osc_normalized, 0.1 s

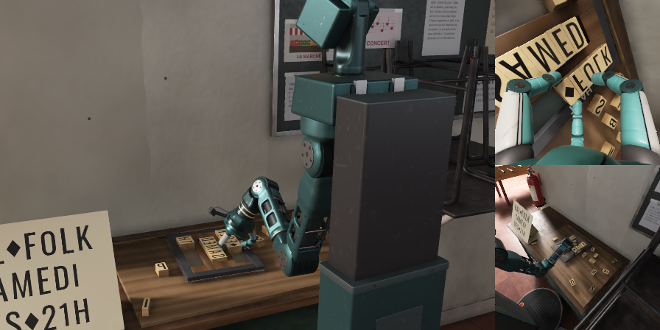R 584 -1 59, 64 -7 -77, 28 -90 32, 57, tips 0 -38 152, 29 17 152, -34 20 152. Base. Camera -847 669 765, 86 -43 -28, -45 -89 1

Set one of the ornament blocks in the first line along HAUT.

[0.000, 0.000, 0.000, 0.000, 0.000, 0.000, 0.14, 0.000, 0.000, 0.000, 0.000, 0.000, 0.000, 0.000, 0.000, 0.000, 0.000, 0.000, 0.000]
